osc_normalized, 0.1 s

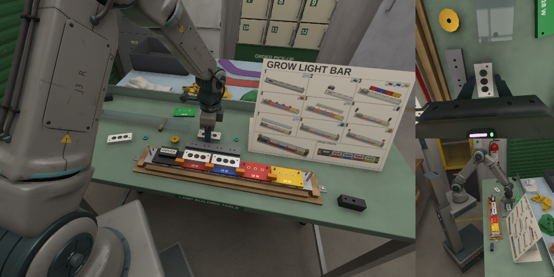R 318 -419 14, 0 0 -100, 78 -62 0, 46. Base. Camera -132 -162 509, 62 -35 -71, -48 -88 1

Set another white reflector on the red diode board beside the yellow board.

[0.002, 0.003, -0.003, 0.000, 0.000, 0.000, 0.56, 0.000, 0.000, 0.000]
